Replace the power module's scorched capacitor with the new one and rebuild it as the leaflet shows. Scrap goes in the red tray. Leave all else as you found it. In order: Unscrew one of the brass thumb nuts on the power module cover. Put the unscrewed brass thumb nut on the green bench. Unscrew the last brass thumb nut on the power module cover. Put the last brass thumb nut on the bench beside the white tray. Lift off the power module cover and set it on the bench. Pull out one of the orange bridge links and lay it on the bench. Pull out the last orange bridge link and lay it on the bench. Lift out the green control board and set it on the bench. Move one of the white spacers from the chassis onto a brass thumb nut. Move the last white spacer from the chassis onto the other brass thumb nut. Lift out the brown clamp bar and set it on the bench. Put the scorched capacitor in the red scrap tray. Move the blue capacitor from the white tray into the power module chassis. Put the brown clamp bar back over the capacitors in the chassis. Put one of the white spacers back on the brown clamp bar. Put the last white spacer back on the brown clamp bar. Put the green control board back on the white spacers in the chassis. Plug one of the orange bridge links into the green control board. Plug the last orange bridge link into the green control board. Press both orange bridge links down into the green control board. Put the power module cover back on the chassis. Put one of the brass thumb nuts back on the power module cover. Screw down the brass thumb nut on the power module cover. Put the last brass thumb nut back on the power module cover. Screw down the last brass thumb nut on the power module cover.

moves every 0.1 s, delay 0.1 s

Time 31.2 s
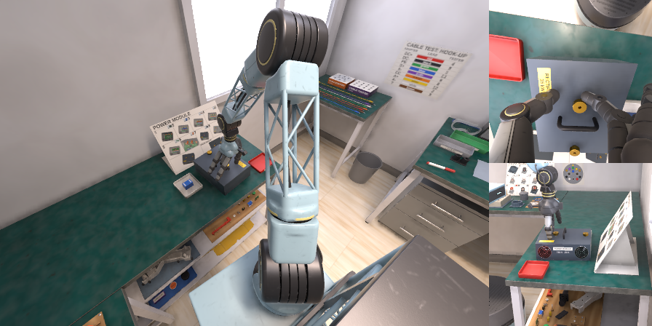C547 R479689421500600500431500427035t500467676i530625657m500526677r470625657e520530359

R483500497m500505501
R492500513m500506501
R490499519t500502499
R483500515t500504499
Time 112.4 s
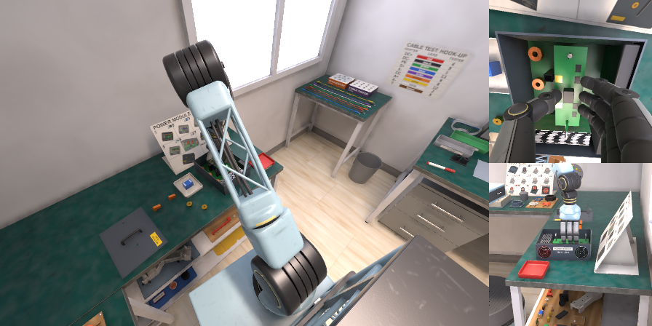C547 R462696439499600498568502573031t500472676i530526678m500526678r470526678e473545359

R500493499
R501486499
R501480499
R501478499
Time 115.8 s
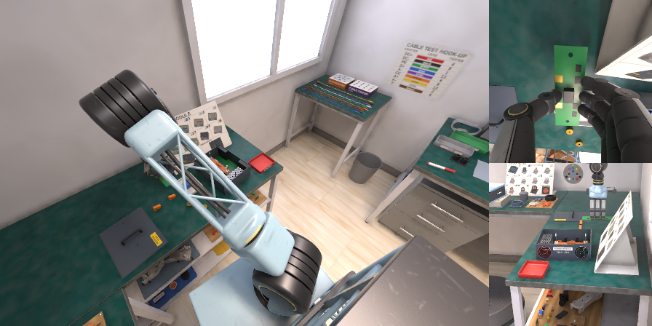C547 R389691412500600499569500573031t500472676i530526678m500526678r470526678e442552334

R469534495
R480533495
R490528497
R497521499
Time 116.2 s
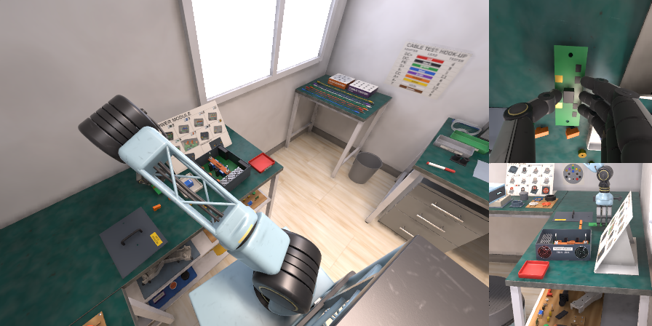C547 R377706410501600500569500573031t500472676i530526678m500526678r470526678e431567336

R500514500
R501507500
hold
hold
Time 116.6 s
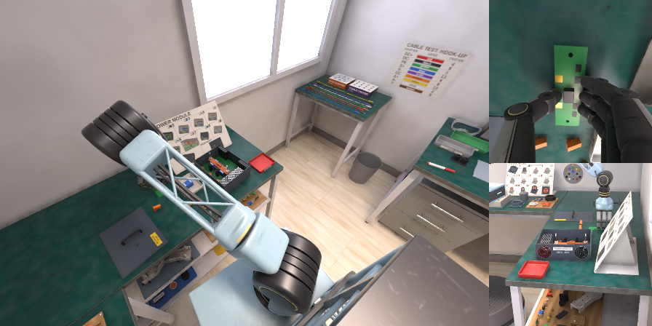C547 R376710410500600500569500573031t500472676i530526678m500526678r470526678e430569336

hold
Rt500520492i500490497m500490497r500490497
Rt500510496i500496498m500496498r500496498
Rt500498499i500503499m500503499r500503499
Rt500494500i500506500m500506500r500506500
Rt500492500i500506500m500506500r500506500
Rt500494501
Ri500502500m500502500r500502500
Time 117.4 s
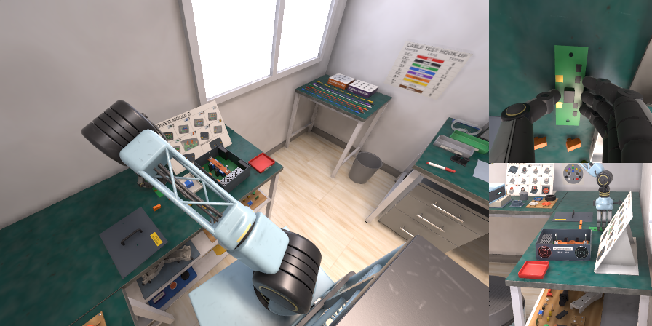C547 R376710410500600500569500573041t500467676i530531678m500532678r470532678e431569336

Rt500499500
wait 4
R500501500
hold
hold
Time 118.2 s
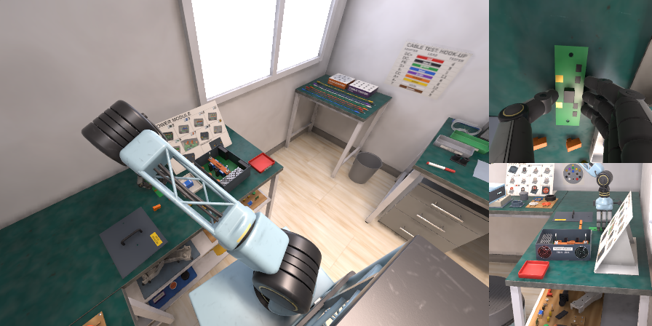C547 R376710410500600500569500573044t500465676i530532678m500533678r470533678e430569336

hold
R500490500
R500480500501500500500
R501468501502500499500
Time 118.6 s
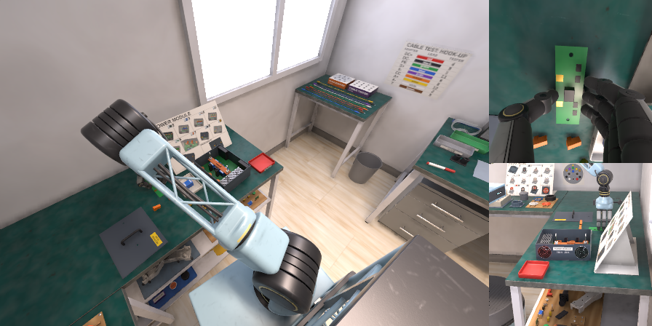C547 R377707410500600500569500573044t500465676i530532678m500533678r470533678e431568336

R503461501502500498500
R507459502502500497500
R511462502502500497500
R516475502502500497500
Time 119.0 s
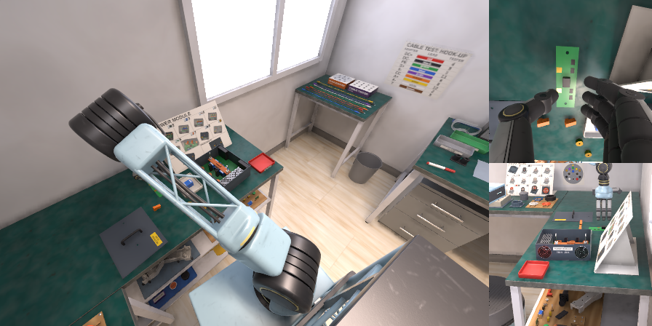C547 R379690410503600504569495573044t500465676i530532678m500533678r470533678e435557330

R519489503
R513498501
R505500501500500499500
hold
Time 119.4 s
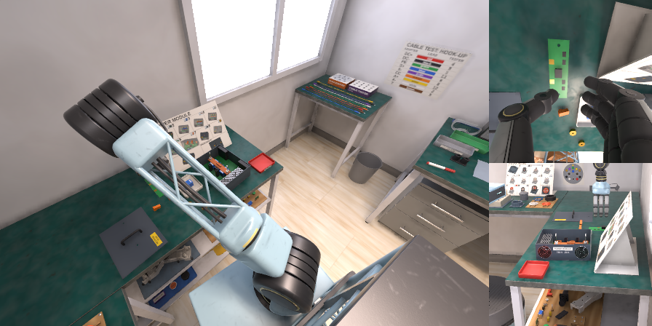C547 R384687411505600505568493573044t500465676i530532678m500533678r470533678e437554328

hold
Rt500497501i500505502m500503501r500504502
Rt500483505i500523504m500516504r500523504
Rt500462506i500556499m500537505r500556500
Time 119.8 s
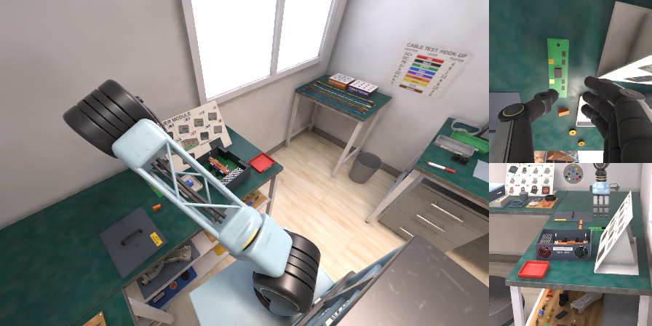C547 R384687411505600505568493573052t500462677i530539680m500537679r470539680e437554328

Rt500450500i500571487m500549500r500572487
Rt500460497i500561480m500542496r500561480
Ri500540479
Rt500486496i500521486r500517489
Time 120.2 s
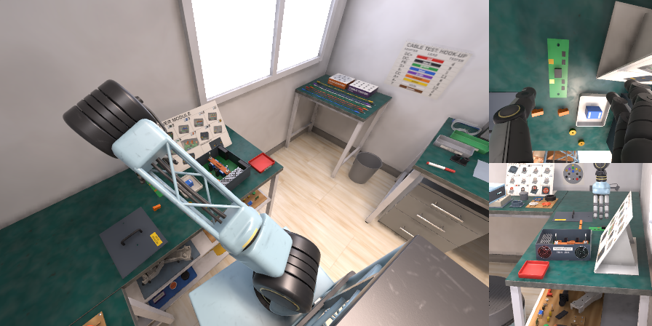C547 R384687411505600505568493573149t500415679i530614665m500588679r470613666e437554328

Ri500511492r500510492
Rr500508494
R504499501t500501499m500497500
R512498501t500506500m500493500r500503498
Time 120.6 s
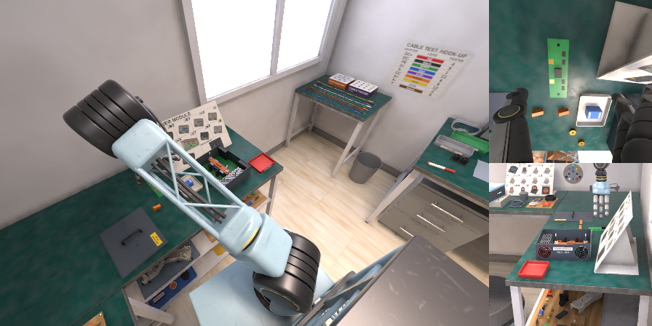C547 R385687411505600505568493573152t500408676i530625657m500589679r470624657e437554328

R521497503t500509499m500491499
R528496504t500510499m500490499
R534496505t500509499m500490499
R538496505t500508500m500490500
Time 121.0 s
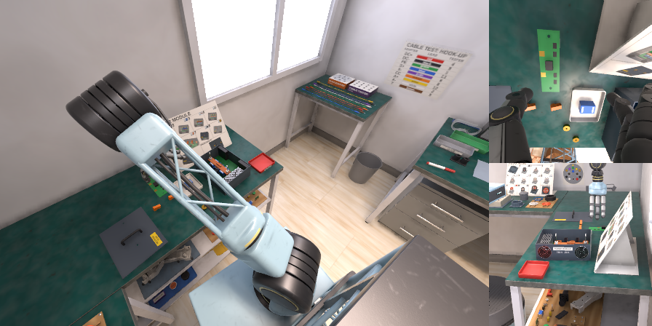C547 R396686413505600505568493573133t500420676i530625657m500576678r470624658e442549329

R540495505t500507500m500490500
R542496506t500507500m500489500
R542496505t500507500m500489500
R542496505t500507500m500488500
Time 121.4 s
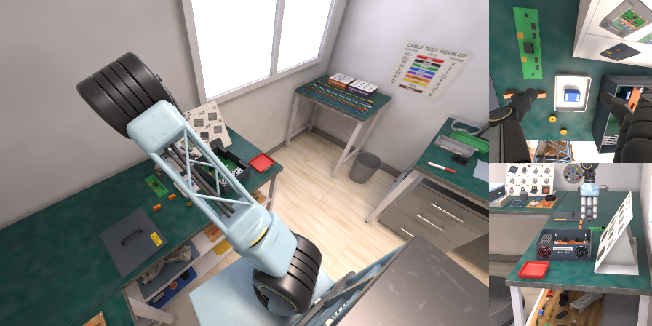C547 R414684415505600505568493573112t500428676i530625657m500564678r470624658e450542331

R542497504t500508499m500489500
R543499505t500508499m500488500
R543500506t500509500m500488500
R542499509t500509500m500488500
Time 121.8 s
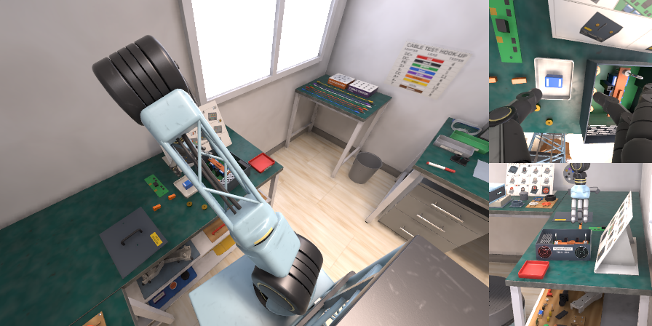C547 R432683418505600505568493573090t500437676i530625657m500550678r470624658e459537333

R542499509t500509500m500488500
R543499509t500510500m500489500
R544500508t500509500m500488500
R543501506t500510500m500488500
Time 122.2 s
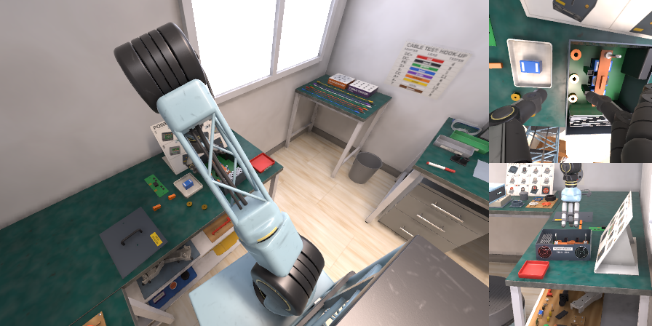C547 R450683422505600505568493573066t500447676i530625657m500536678r470624658e467533337

R541500506t500510500m500490500
R538499506t500511500m500495500
R534500505t500512500m500497500
R530500505t500512500
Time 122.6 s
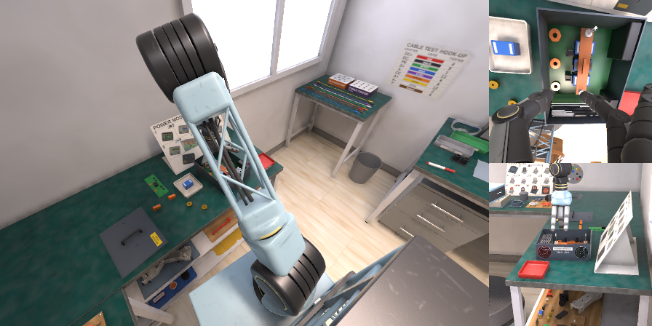C547 R465683424505600505568493573047t500457676i530625657m500527678r470624658e473531340

R525500504t500512500
R519500503t500502499m500496499
R512500502t500508497i500497502m500485495r500498502
R505500500t500502500i500499500m500500501r500501499
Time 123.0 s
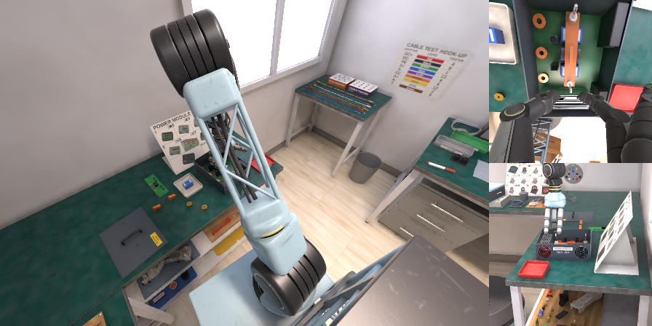C547 R475683425505600505568493573031t500467675i530624658m500522677r470624658e478530343

Rt500504500i500501499m500504501
Rt500502501
hold
R501505500501500500500
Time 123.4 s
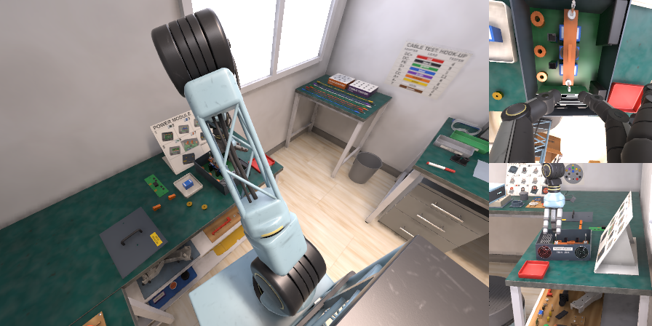C547 R475683425505600505568493573031t500471675i530625656m500525678r470623658e478530343

R501514500
R501522500
R502527499
R502527499
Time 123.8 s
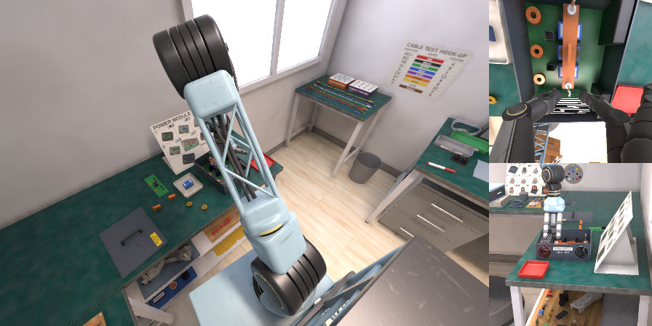C547 R476692425505600506568492572031t500471675i530625657m500526678r470623658e476534347

R500523499
R499518499t500501500
R499513499
R499508499
